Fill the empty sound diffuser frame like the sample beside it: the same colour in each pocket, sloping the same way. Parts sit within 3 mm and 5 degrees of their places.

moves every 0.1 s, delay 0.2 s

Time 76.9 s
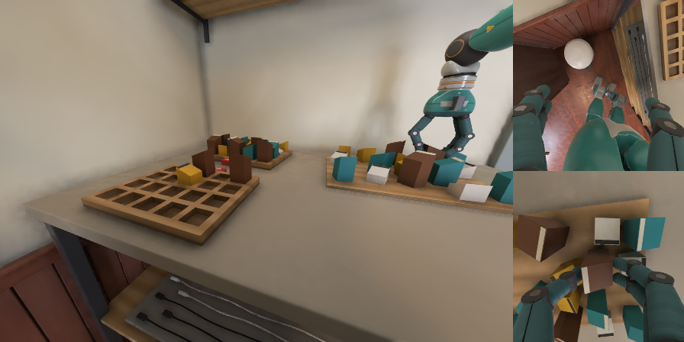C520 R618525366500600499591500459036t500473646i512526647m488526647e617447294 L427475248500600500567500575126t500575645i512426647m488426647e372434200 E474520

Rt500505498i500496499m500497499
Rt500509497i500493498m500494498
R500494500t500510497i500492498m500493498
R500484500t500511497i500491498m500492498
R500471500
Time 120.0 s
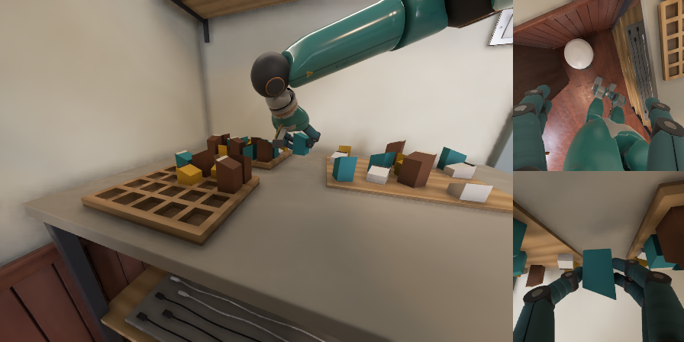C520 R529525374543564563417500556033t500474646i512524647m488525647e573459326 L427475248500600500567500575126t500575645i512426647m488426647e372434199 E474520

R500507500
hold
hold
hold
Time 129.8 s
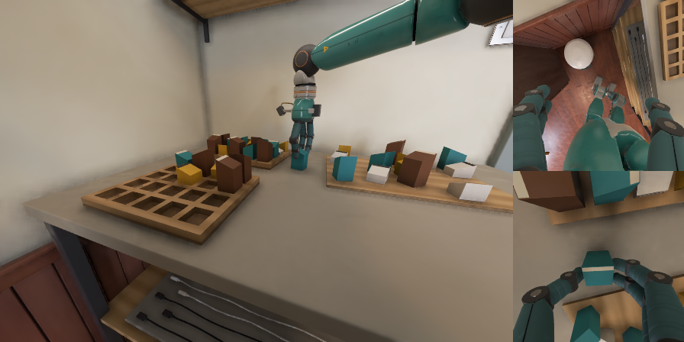C520 R530528376501600499557500582034t500474645i512525647m488525647e582459323 L427475248500600500567500575126t500575645i512426647m488426647e372434200 E474520

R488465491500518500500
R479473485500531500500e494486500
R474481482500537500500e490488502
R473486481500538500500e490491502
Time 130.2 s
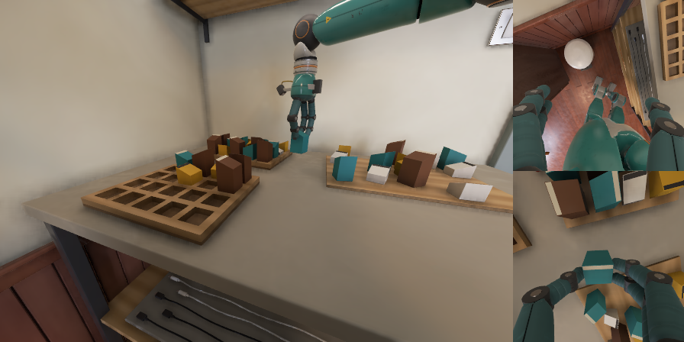C520 R527513374500600500567500574033t500474645i512525647m488525646e582453323 L427475248500600500567500575126t500575645i512426647m488426647e372434200 E474520

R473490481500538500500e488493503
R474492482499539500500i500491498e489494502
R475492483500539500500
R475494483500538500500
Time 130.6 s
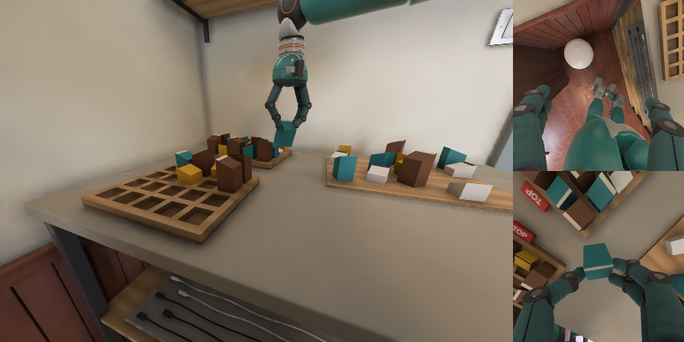C520 R516507366501600500596500529031t500475645i512525647m488521645e577449324 L427475248500600500567500575126t500575645i512426647m488426647e372434200 E474520

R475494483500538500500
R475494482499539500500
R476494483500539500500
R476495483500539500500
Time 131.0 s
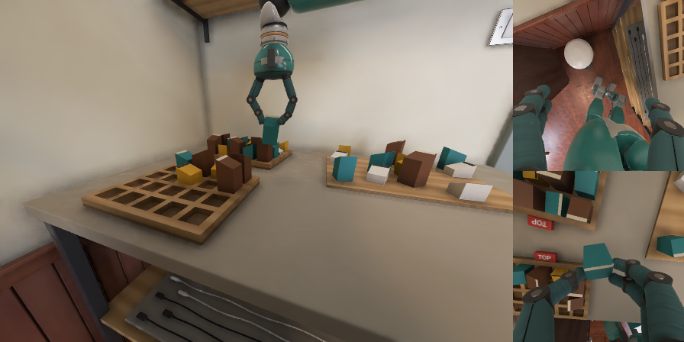C520 R505504359501600500596499473031t500475645i512525647m488521645e572447325 L427475248500600500567500575126t500575645i512426647m488426647e372434200 E474520

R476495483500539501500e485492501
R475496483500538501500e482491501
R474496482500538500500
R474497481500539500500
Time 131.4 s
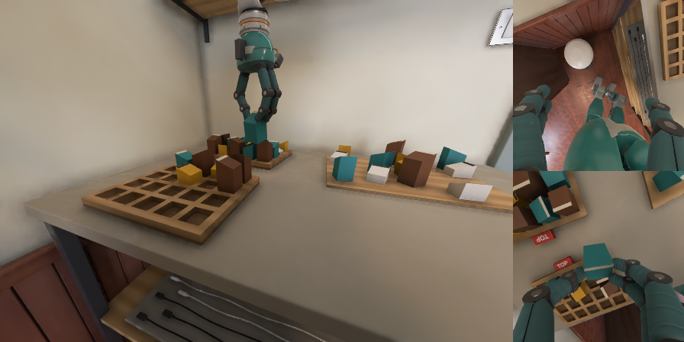C520 R495502351500600500566500425031t500475645i512525647m488521645e565445325 L427475248500600500566500575126t500575645i512426647m488426647e372434200 E474520

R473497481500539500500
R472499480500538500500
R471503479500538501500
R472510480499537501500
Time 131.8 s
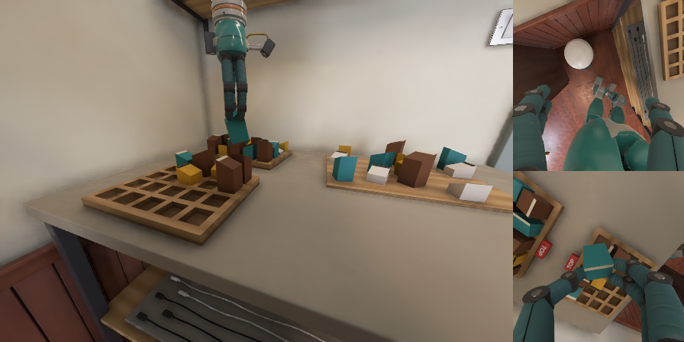C520 R484500343500600500516500401031t500475645i512525647m488521645e557442326 L427475248500600500567500575126t500575645i512426647m488426647e372434200 E474520

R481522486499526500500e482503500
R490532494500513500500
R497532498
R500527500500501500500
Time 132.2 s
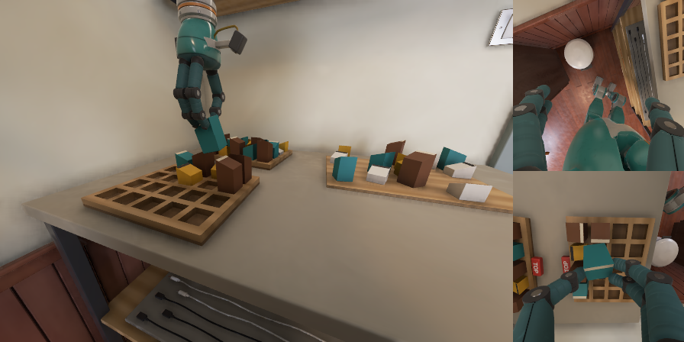C520 R473505335500600500467500405031t500475645i512525647m488521645e547442326 L427475248500600500566500575126t500575645i512426647m488426647e372434200 E474520

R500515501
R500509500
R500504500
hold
